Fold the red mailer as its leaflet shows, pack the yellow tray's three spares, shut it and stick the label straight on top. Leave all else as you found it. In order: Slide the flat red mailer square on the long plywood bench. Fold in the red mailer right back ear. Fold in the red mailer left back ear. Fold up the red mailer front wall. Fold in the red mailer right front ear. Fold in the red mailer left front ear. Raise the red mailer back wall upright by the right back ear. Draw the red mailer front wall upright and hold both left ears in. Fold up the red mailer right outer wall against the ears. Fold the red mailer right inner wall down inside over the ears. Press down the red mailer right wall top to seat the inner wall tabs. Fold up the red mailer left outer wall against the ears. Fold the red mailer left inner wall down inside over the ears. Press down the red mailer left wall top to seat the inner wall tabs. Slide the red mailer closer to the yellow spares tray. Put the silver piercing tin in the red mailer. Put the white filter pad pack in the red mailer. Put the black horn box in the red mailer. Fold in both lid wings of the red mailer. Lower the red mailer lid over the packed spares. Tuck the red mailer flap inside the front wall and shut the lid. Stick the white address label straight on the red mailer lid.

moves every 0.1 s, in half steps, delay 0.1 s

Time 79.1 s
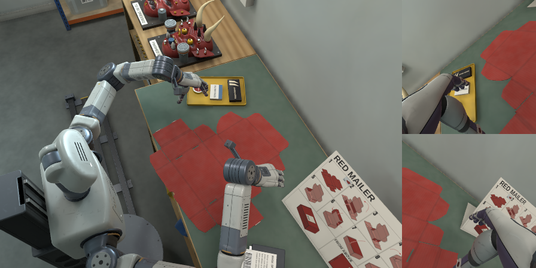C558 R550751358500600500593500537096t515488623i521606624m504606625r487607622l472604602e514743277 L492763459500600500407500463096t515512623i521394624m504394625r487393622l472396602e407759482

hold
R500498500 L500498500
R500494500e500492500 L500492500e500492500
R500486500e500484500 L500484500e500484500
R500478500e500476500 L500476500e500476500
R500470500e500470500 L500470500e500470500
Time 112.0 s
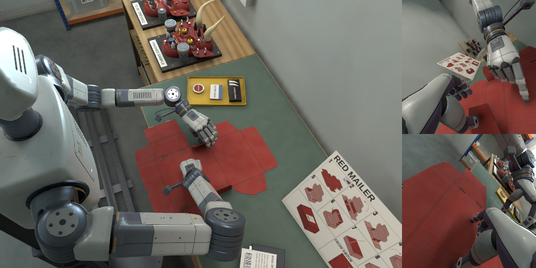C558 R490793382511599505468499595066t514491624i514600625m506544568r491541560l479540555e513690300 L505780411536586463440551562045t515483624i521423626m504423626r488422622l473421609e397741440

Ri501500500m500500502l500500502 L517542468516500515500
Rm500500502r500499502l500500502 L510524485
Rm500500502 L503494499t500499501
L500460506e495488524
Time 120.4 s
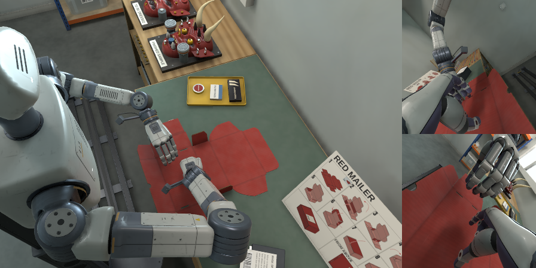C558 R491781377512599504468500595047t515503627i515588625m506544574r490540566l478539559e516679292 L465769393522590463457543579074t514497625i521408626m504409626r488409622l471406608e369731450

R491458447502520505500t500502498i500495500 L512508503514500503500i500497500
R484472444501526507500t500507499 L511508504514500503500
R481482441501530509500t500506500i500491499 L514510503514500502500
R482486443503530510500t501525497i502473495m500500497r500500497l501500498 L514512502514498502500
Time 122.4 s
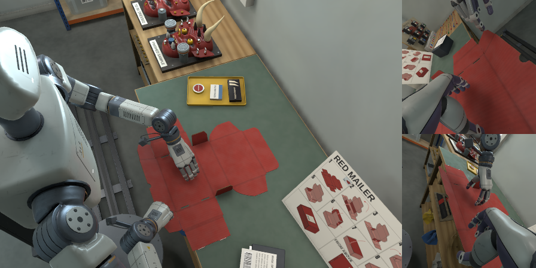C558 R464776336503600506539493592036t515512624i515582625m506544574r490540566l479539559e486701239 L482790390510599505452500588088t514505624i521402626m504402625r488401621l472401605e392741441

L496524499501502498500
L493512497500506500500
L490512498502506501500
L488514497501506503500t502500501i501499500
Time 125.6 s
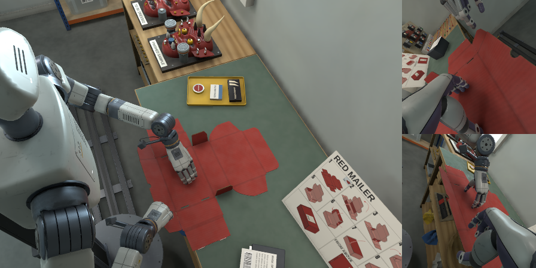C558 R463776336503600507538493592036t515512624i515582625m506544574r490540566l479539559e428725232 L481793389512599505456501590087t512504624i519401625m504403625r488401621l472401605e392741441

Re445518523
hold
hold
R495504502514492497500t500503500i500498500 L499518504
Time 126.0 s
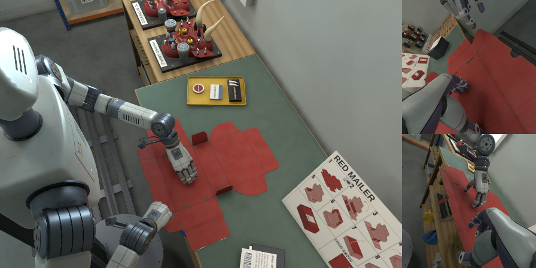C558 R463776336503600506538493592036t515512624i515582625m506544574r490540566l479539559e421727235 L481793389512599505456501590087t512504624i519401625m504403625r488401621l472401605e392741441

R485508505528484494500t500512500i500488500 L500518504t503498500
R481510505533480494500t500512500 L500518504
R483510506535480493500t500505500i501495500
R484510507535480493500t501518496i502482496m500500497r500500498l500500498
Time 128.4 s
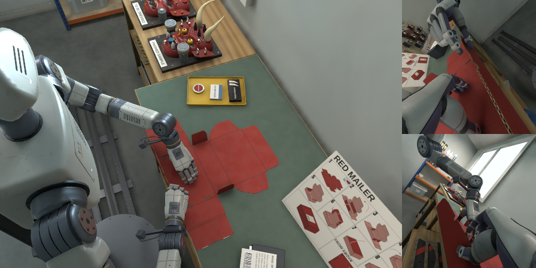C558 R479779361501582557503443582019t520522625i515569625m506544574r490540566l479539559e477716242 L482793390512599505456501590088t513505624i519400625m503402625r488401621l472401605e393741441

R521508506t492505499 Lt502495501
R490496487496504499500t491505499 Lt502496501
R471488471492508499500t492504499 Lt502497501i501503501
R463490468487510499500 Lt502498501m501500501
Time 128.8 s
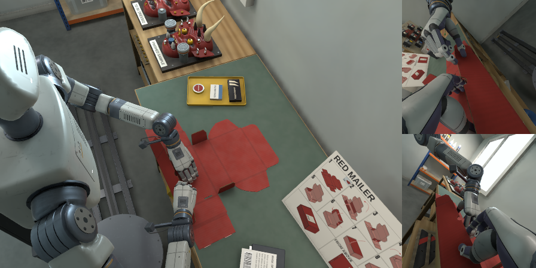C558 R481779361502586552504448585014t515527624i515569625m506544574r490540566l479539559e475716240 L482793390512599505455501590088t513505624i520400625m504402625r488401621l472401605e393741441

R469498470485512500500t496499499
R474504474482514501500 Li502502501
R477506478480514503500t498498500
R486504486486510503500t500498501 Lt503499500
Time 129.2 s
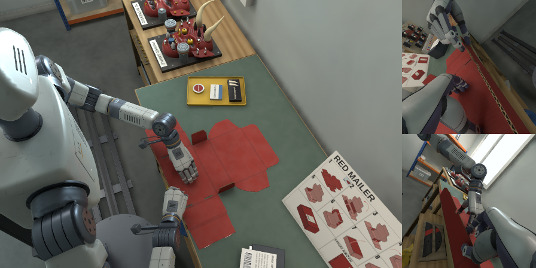C558 R475779354506591541513459590014t511527623i515569626m506544574r490540566l479539559e462719235 L482793390512599505455501590088t513505624i520401625m504403625r488401621l472401605e393741441

Rt501498501
Rt502498501 Lt503498500
hold
Rt502499500
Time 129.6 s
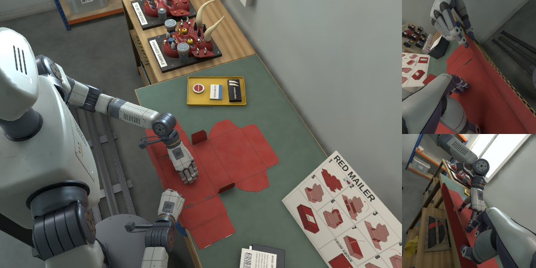C558 R473779352506593537516463591017t513524624i515569626m506544574r490540566l479539559e461720234 L482793390512599505456501590088t513505624i520401625m504402625r488401621l472401605e393741441

Lt502498501
hold
Rt501500500 Lt502499501
R503502499498500499500
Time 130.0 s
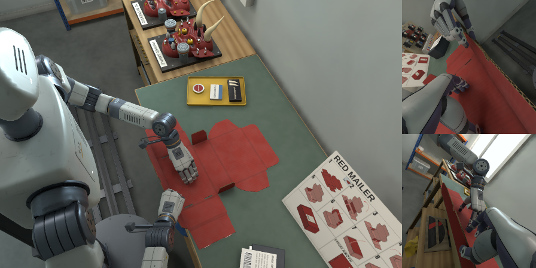C558 R473779352506593537516462591018t514523624i515569626m506544574r490540566l479539559e461720234 L482793390512599505455501590088t513505624i520401625m504402625r488401621l472401605e393741441

R510510485488506502500t501501500
R518518471478512506500 Lt502498500
R523522464473514508500t500501500 Lt502496501i501503501
R526522463471514508500 Lt502495501i501504501m500501500
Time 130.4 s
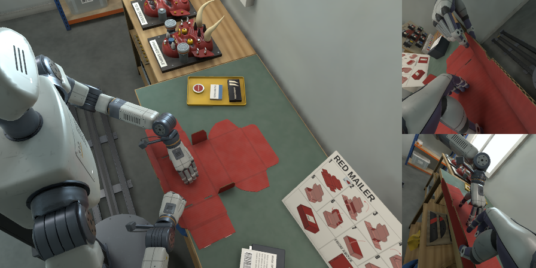C558 R475781348505596527521472594017t516524624i515569626m506544574r490540566l479539559e461719234 L482793390512599505455501590088t513505624i520401625m504402625r488401621l472401605e393741441

R526520461472514506500 Lt502496501i501503500
R527518466474512505500
R533504487490496503500 Lt503495501
R539490511507480499500 Lt503496501i501503501m501500500
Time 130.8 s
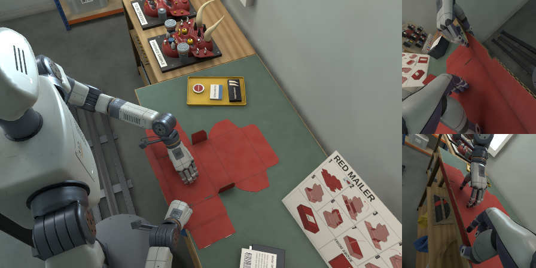C558 R481785340503600509530490595017t516524624i515569626m506544574r490540566l479539559e464717234 L482793389512599505455501590088t512504624i520401625m503403625r488401621l472401605e393741441

R537482519519472497500 Lt503497501
R527484519523472496500t499500500 Lt503498501
R517486517525472497500
R512488518522474498500e565450515 Lt503499500i501502500
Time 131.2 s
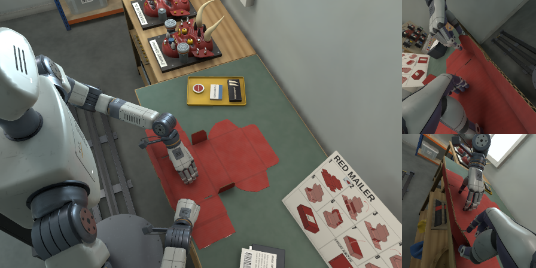C558 R486782344502597522511477597018t516523625i515569626m506544574r490540566l479539559e476709235 L482793389512599505456501590088t512504625i520401625m504402625r488401621l472401605e393741441

R509490516517478500500e559456519 Lt503496501i501503501
R507494514513484501500t498502499e546468521 Lt503494501i501504501m500501500
R506498511508490501500t498503499e528484516 Lt503496501i501503501
R507500509504490500500e504506506
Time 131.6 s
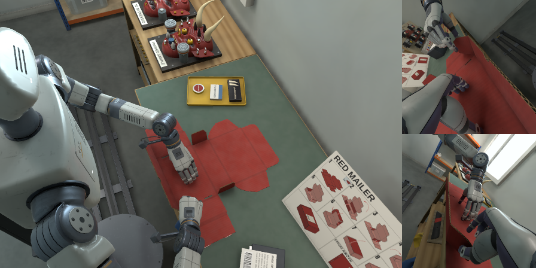C558 R488780347499594534498466594018t515523624i515569626m506544574r490540566l479539559e485702238 L482793390512599505456501590087t512504624i519401625m504402625r488401621l472401605e393741441

R504498510506488500500e483524500 Lt503498500m500500501
R502496522508482501500e484536509 Li502502500
R501494539506474500500t499502500e500538528
R493500555496472499500 Lm500499500
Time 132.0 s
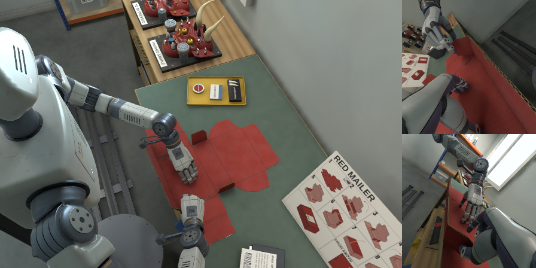C558 R488779350495593537488462592017t514524624i515569626m506544574r490540566l479539559e483708241 L482793389512599505456501590088t512505624i520401625m504403625r488401621l472401605e393741441

R486508561486478497500t500502500 Lt503498501
R474516559484486496500t500502500
R466520553488490497500
R456524540496492500500t501502500
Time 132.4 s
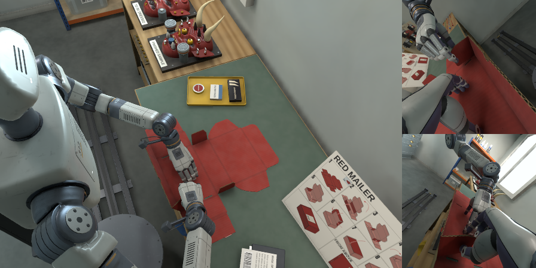C558 R484781361492595529474470592017t514525624i515569626m506544574r490540566l479539559e493709253 L482793389512599505456501590088t512505624i520401625m504403625r488401621l472401605e393741441

R452526528504494501500 Lt503499500
R462522513507498503500t501501500
R483508506
R503478499507498503500 L497510503t503500501i501501501
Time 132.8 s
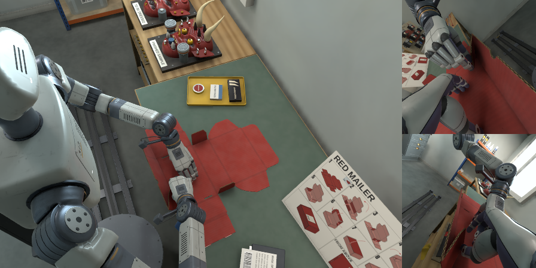C558 R476786366490595531472468590016t514526624i515569626m506544574r490540566l479539559e492714257 L481793389512599505456501590088t512505624i520401625m504403625r488401621l472401605e393741441

R512446496514494503500t502500500 L497498503t503501501i501500501m500498500r500499500l500499499
R517426494519494506500 L499488504t503503500i501499500m500497500r500498500l500498499
R516420491520494508500t502498500i500502500 L501476503t501500500i501501500m500503500r500503500l500502501
R515444495512494503500t500485500i500514500e495488481 L496456511t500489500i500512500m500513500r500513500l500511504
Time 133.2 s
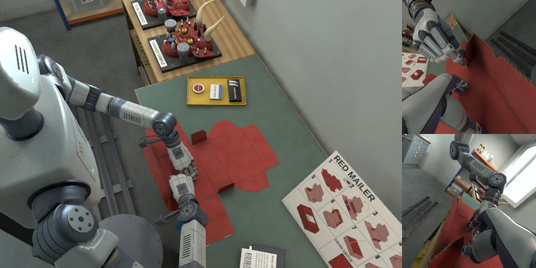C558 R478774366486591540470458586016t515525624i515569626m506544574r490540566l479539559e489712250 L481791390511599505456500590091t515506624i521400625m504400625r487400621l472401605e393740442

R514480503500496496500t500474500i500525500e516482502 L484436524t500488500i500513500l500510504
R514504508490500492500t499476500i500523500 L474430537498494499500t500490499i500512500m500512500r500513500l501509502
R513510510489502491500t500484499 L468436541497488501500t500490499i500512500m500512500r500512500l500511500
R513508510489500491500t500494499 L463452539494480504500t500489500i500507500m500506500r500505500l500505500e452480524
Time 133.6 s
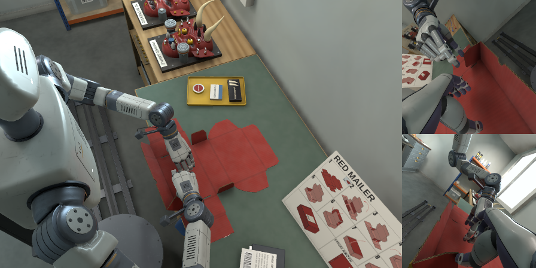C558 R481770366488591539467459585053t515500625i515594626m506544574r490540566l479539559e493708252 L478779395511599505454501589063t515493624i521414625m504416625r488415621l473414609e388736449

R512508507487500490500t500498500 L463468533493474506500t500495500i500505500m500505500r500505500l500504500
R512512507487500490500 L467480530493470506500t500496500i500504500m500503500r500503500l500502500
R513514512487502490500e527484530 L468484530492470503500t501500500i500501500m500501500
R513516516489502491500e524488531 L468486530492470503500t501481497i500510499m500505499
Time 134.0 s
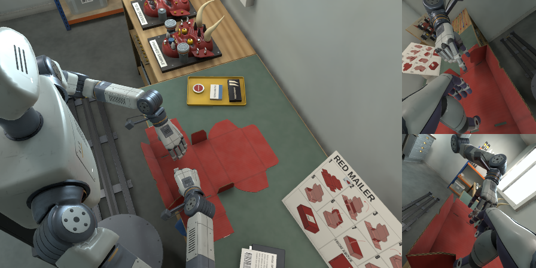C558 R484772367494595530465470589058t515497624i515596626m506544574r490540566l479539559e498705257 L470772402507600502438503578048t515485624i521422625m504423625r488422621l472420609e377732452

R512516518489502491500 L467486530494470504500t500497500i500502500m500501500
R511520522487502490500 L464488524494470504500i500499500
R508522523486502492500 L458492520495470502500
R509524525488500493500 L446500511496470500500i500498500
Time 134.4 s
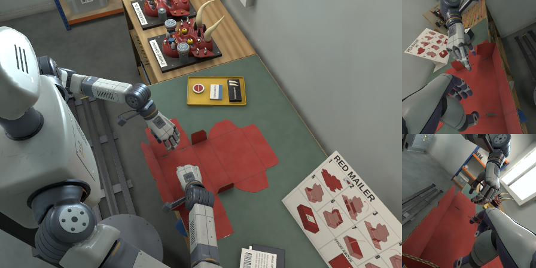C558 R487776371501598522465480591058t515497624i515596626m506544574r490540566l479539559e501705264 L463769408505600498422505563041t515481624i521425625m504424625r488423621l472421609e365728452

R509524525489500491500 L435508500497470501500
R509524525487502490500 L426516492498470499500e401478456
R507524525486502492500 L421520488499470497500
R507524525486502492500 L426526485501476498500
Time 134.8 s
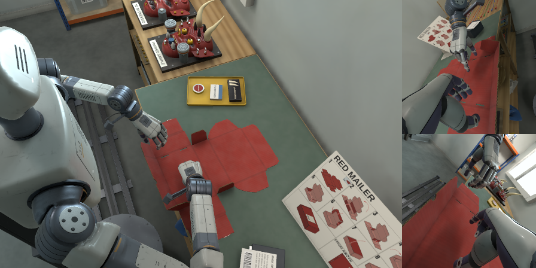C558 R489781376506599513465490593058t515497624i515596626m506544574r490540566l479539559e502709273 L449771408506600497411507545043t515482624i521424625m504424625r488423621l472421609e345723444

R509526525487502490500 L439534484500484500500
R508532518 L464528488
R505542509496500499500 L485516494
R502548501 L498504499
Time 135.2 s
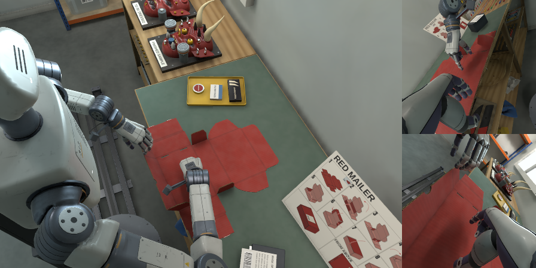C558 R491787380511599505465499594058t515497624i515596626m506544574r490540566l479539559e502712279 L439776405507600497407507535043t515482624i521424625m504424625r488423621l472421609e335720438

R500548500
R498534499
R499520497t500502500 L500500500500498500500
R500520496498500499500t501509502i501495501m500500499r500500499
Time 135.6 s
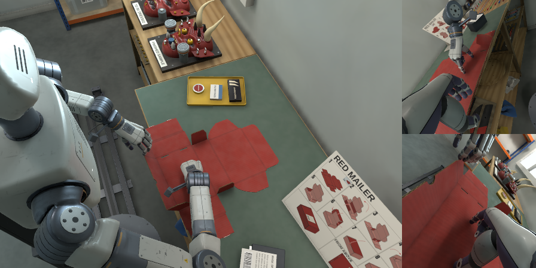C558 R490793381511599505465499594060t514494624i514596626m506544574r490540566l479539559e501714281 L438777405507600497407507535043t515482624i521424625m504424625r488423621l472421609e335720437

Rt501516502i501488501m500500497r500500497l500500497
Rt502521502i502483501l501500497
Rt502524502i502480502m500500497r500500497
R502520494t502521502i502483502m500500497r500500497l501501498 Lt500498500i500502500m500502500r500502500l500502500
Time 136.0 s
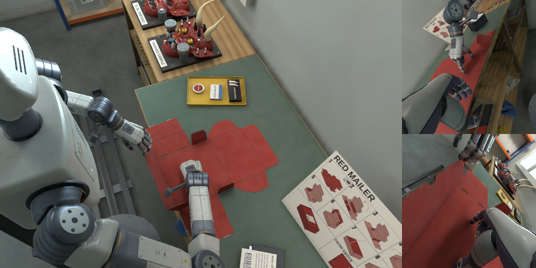C558 R490793381512599505465499594057t513496624i514594626m506544572r490540563l479539557e501714281 L439777405507600497406507535043t515482624i521424625m504424625r488423621l472421609e335720437

Rt502515501i501489501m500500497l501501498 L504500506500494500500t500493500i500503500r500503500l500503500
Rt502511500i501491500m500500497r500500497l500500498 L506502513499482497500t500499500i500501500m500501500r500501500l500501500
Rm500500497r500500497l500500498 L512512518498478495500t501490499i500505500m500503500r500502500l500502500
Rt502507500i501495500m500500497l500500498 L520528519500484496500t500502500i500501500m500501500r500501500l500501500
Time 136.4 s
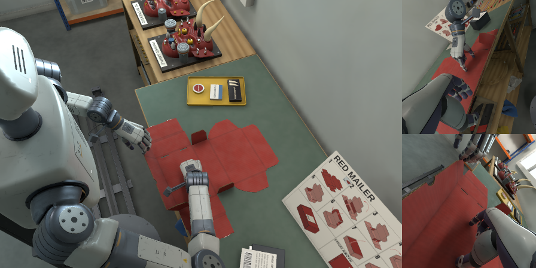C558 R490792381512599505465499594049t513503625i514590626m506544568r490540560l479540554e501714281 L439777406509600497404509527038t515478624i521426625m504426625r488425621l472423609e333721432

Rt502502501i501498501m500500497r500501498l500501498 L532546522501490498500
Rt502499500i501500500m500501498 L541558521
Rt502498500i501501500m500501500r499502500l500501500 L542540519497510497500
Rt502497500i501503500m500500502r499501501l500500501 L539504516497526490500
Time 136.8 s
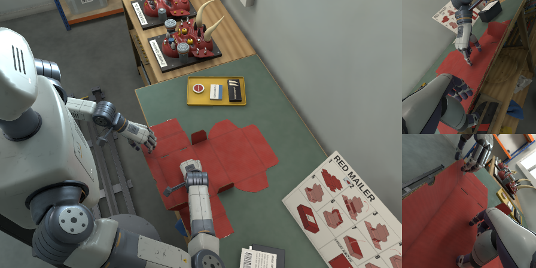C558 R490792381512599505465499594048t513504625i514590626m506544565r490541558l479541552e501714281 L445786410510599498403511522037t515479624i521427625m504427625r488426621l472424609e339726433

Rt502496500i501503500m500499503r500500502l500499502 L535482514494534487500
Ri501504500m500499504r500499503l501499503 L535478510493536486500
Rt502495500r500499503l501499503 L532480506491536486500
Rm500500503r500500503 L532480502490538483500e568440599
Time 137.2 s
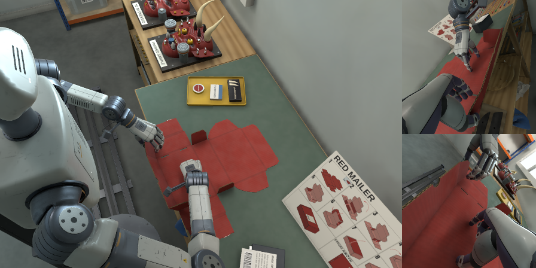C558 R490792381512599505465499594048t513504625i514590626m506543568r490541561l479540555e501714281 L452783412518598491412520543039t515481624i521427625m504427625r488426621l472424609e350717455

Ri501504499l500500502 L527484498489534485500t499498500e571440587
Rm500500502r500500502 L524488499490528487500e559458558
L522492498492526488500t499497500e533494520
Rm500500501l500500501 L527492487489530489500e519532486
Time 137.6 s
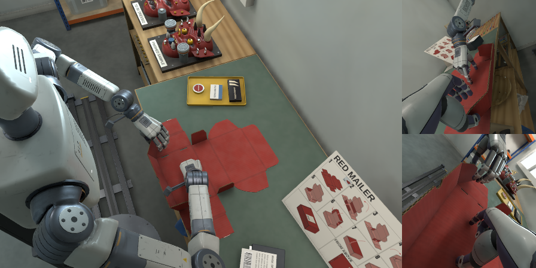C558 R490793381512599505465500594050t513503625i515592626m506543571r490541563l479540557e501714282 L457780411524595480427532560039t516481624i521427625m504427625r488426621l472424609e361710467

Rm500500501 L533492472490534492500
Rr500500501 L539498457498532499500t499497500
L541506445509528506500
L534516436513518510500
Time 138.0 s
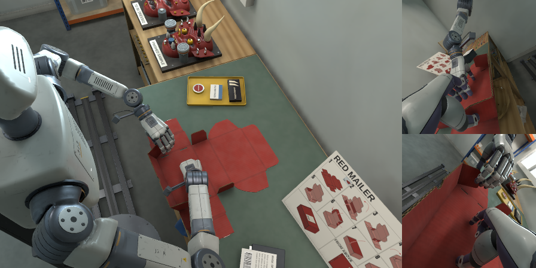C558 R490793381512599504465500594050t513503625i515592626m506543572r490541564l478540558e501714282 L463779405522593471443536574038t514480625i521427625m504427625r488426621l472424609e370719463

L522524434511510509500
Ri500503500m500500501 L503528434503508503500
L490526444494506498500
L489518468
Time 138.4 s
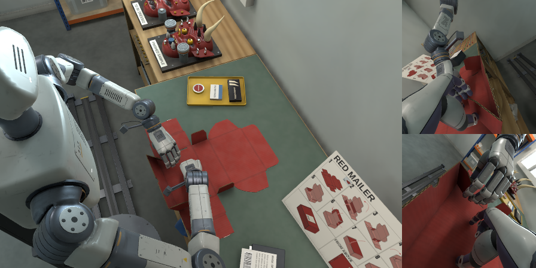C558 R490792381512599504465500594050t513503625i515593626m506543573r490541565l478540558e501714282 L466784392516595475448530580037t514479625i521427625m504427625r488426621l472424609e377726458

R506516490t502495500 L499500491495500496500t501499499
R513496490t502494500i500502500l501500501 L504468506491504494500
R520472487t502503499i500494499m500500501r500500501l501499502 L507438516484506491500
R526440484t501508499i500489500 L508420518481508488500t502501500
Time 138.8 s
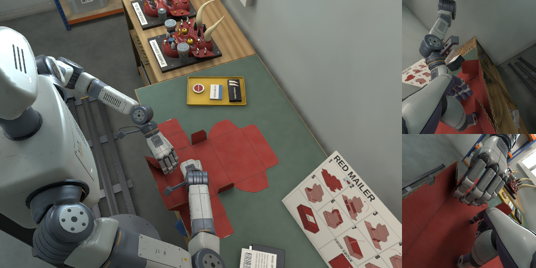C558 R492792380512599503465501594056t514499625i515596626m506543573r490541565l479540559e502713280 L465781390519593469451536579036t514478624i521427625m504427625r488426621l472424609e375724460

R529424477501500503500i500490499e523448468 L505426515485506490500t501509500i500493500m500492500r500493500l500493500
R535424473498500510500t500510500i500488500 L507458514500504496500t501521500i500481500m500481500r500483501l501485499
R542434471497500518500t500511500i500488500 L513492512514500502500t500525500i500476500m500477500r500479501l501481497
R543450474494502526500t500511500i500487500 L516510509522500504500t500520500i500482500m500482500r500482500
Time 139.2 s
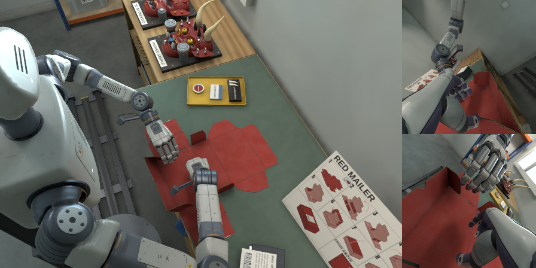C558 R498777375507600503465499594036t515511624i515581625m506543574r490541566l479539560e506702274 L467769393523590464456543579063t515492624i521414626m504414625r488414622l473412609e376721463

R542462476493502529500t500509500i500488500 L516514504522500504500t500510500m500491500r500490499l500493497
R538466476494502530500t500509500i500495500 L514516497524500505500t500503500l499496498
R533470481495500528500t500508500i500495500 L511518489524500505500
R527484487496500522500t501508498i502489498l500500499 L510520480523500507500
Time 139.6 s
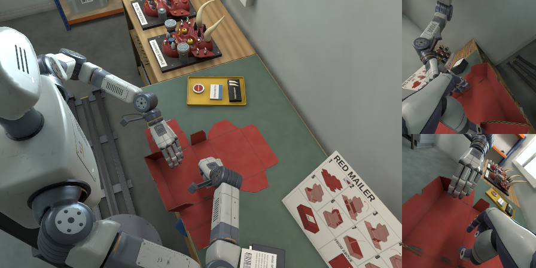C558 R505769370488599500467496594018t515523625i515569625m506543574r490541566l479539560e507699272 L470772394519596479455528585091t515507624i521401625m504401625r487400622l473404606e381722463

R524496494496500516500t502524492i504472490m500500497r500500497l500500498 L511522472521502506500
R522502498496500511500t500508498i501492498m500500499r500499500l500500499 L512524466523502507500
R523502501494500509500t501516495i502489496m500500498r500500498l500501498 L510528463523502507500t500499500
R523502501495500507500t499489504i498516505m500500502r500500502l500500501 L511530461521502506500
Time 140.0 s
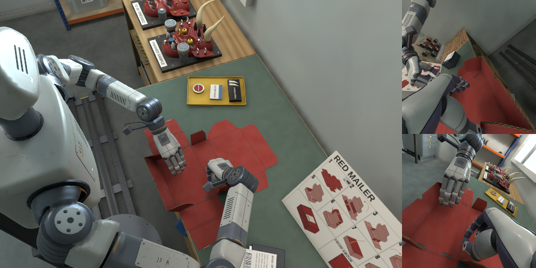C558 R510768369477597497467495594000t516538621i517552621m506543572r490540565l479539558e508700275 L471777388514599494455511588091t515507624i521401625m504401625r487400622l473403606e389729457

R522502498497500507500i498514504 L510532463516502504500
R522502498496500509500 L507534466510500502500t500499501
R522502498496500509500 L506536470506500502500
R523504501495500507500t500498500 L505536472
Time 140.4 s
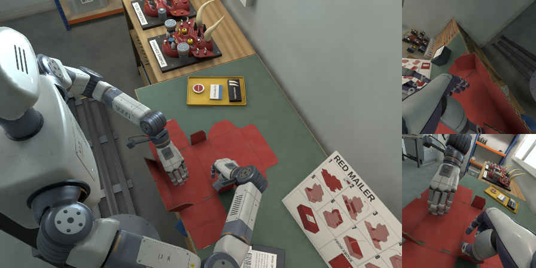C558 R514768368471596494467496594011t515529624i515565625m506543574r490540566l479539559e508701279 L473784382511599505455501589091t515506624i521401625m504401625r487400622l473403606e394735450

R524506499495500507500 L504534474
R524506499495500507500e507496526 L503534475t501499500
R524508499495498507500 L500530478
R524510499493498506500 L490518483501502498500
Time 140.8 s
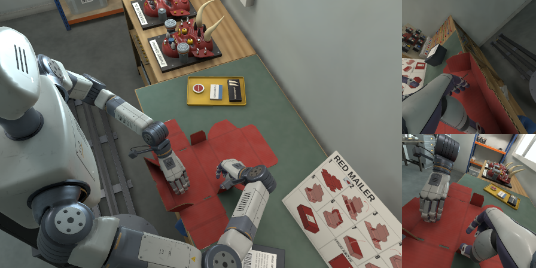C558 R519769368466594491467497594012t515527624i515566625m506543574r490540566l479539559e509700284 L474791376510599505455500589089t515505625i521401625m504401625r487400622l473403606e396738445

R523514501493498506500 L478506489501504498500
R523514501492500503500 L471500491t500501500
R522512500494498504500 L471500493500504500500
L473500491500506500500
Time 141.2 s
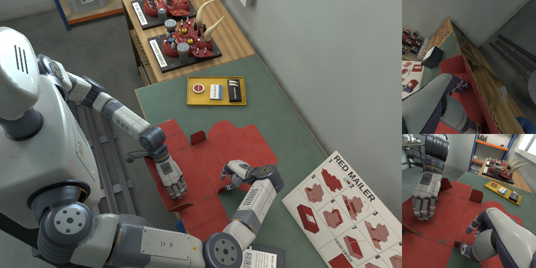C558 R524771368463592486466501594012t515527624i515566625m506543574r490540566l479539559e509701291 L470792374511599505457500590090t515506625i521401625m504401625r487400622l473403606e393738445

R504502500 L475500492
L483500493
L499500504t500503499i500497500m500497500r500497500l499495498
L530496538500498500500i500496500
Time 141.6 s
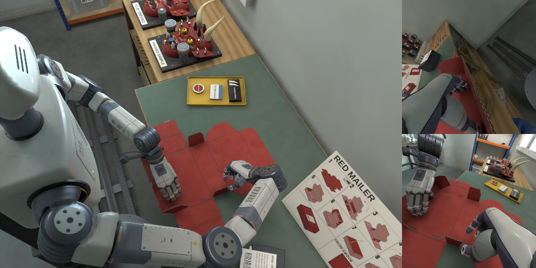C558 R525772368462591485465501594012t515527624i515566625m506543574r490540566l479539559e509702292 L466792372512599505459500591090t515506625i521401626m504401625r487400622l473403606e391738446

L555492572500494500500i500498500
R502502501 L568488588500492500500t500501500
L562494581499494502500
L538516550
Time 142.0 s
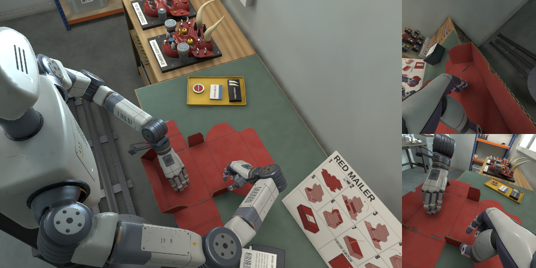C558 R525772368462591485466501594012t515527624i515566625m506543574r490540566l479539559e509702292 L477791386511599505456500590096t515509624i521398625m504398625r487398622l471398604e396733452

L513534516500498500500
L498526499
L496518500
Lm500498501
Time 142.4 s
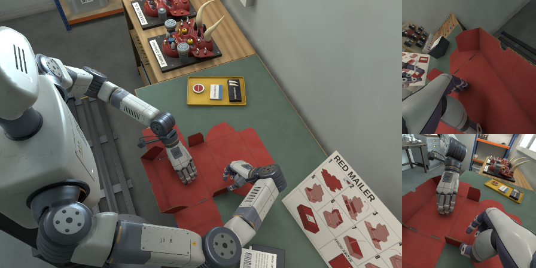C558 R524772368462591485465501594012t515527624i515566625m506543574r490540566l479539559e509702292 L480793390512599504455502589096t514510624i521398625m504399625r487398622l471398604e397733452

Lt501498501
Lm500497501
hold
R502506501t500502500i500499500 Lt501498501m500496501
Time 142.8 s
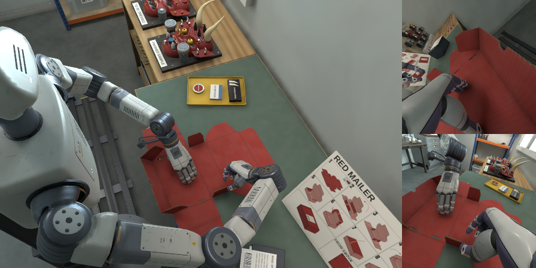C558 R525772368462591485466501594012t515527624i515566625m506543574r490540566l479539559e509702292 L480793390512599504455502589096t514510624i521398625m504399625r487398622l471398604e397733452

R504524500t501512497i501489497m500500499r500500499l500501499 L498520499i501500500
R504544500498498499500t500504500i500497500m499500500r499500500l501500500 L500522500t502497501m500496501
R504554500498496499500t501515496i502487496m500500499r500500499l501500499
R506550502500496500500t499496501i499504501m500500501r500500501l500500501 Lm499495501
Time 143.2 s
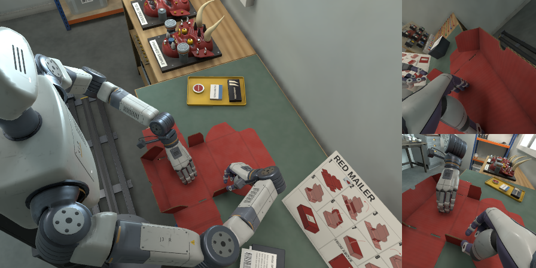C558 R525777367463591484465502594002t516534623i516560624m506543574r490540566l479539559e508705296 L480793390513599504455502589096t514510624i521398625m504400625r487398622l471398604e397733452

R506532500t501511496i502489496m500500499r500500499l500500499 L497522501t502496501m499494501
Rt499492502i498507503m500500501r500500501l500500501
Ri499506502
Rt500501500i499500500r500500501 Lt502495502m499493501
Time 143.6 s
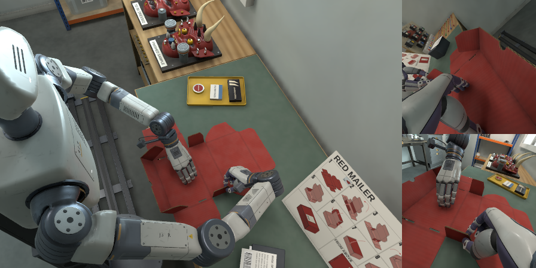C558 R525783367463591484463501593000t515536623i516558624m506543574r490540566l479539559e506707299 L480793390513599504455502589096t515510624i521398625m504399625r487398622l471398604e397733452

Rt503523492i504478491m500500497r500500497l500501498
Rt505538481i507465481l501500497 Lm499493500
Rt499497502i499505502m500500501r500500501l501500500 Lm499492500
Rt501511496i502490496m500500501r500501500l501500500 Li500501500
